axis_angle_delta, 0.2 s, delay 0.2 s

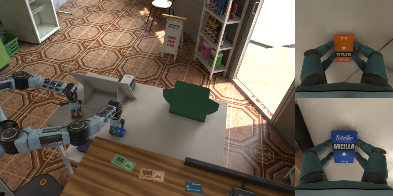R 577 -346 865, 0 0 -100, 94 35 0, 50, tips 19 -32 131, 19 34 131, -19 33 131, -19 -33 131. L 503 -35 866, 0 0 -100, 62 79 0, 39, tips 18 28 131, 19 -28 131, -19 -28 131, -19 28 131. Base. Camera -28 -1060 2022, 57 45 -68, 63 -77 2

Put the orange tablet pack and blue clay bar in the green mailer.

right position: -0.4 0.2 7.7; rotation: 0.03 0.03 1.00 1.8; gripper: 3.5; thumb: 0.0 0.8 -0.1; index: 0.0 -1.4 -0.2; middle: 0.0 -1.4 -0.3; ring: 0.0 1.3 -0.2
left position: -0.4 0.5 7.8; rotation: 0.02 0.03 1.00 1.5; gripper: 2.4; thumb: 0.0 -0.9 -0.2; index: 0.0 1.3 -0.3; middle: 0.0 1.3 -0.3; ring: 0.0 -1.3 -0.3
base: 0.0 0.0 0.0
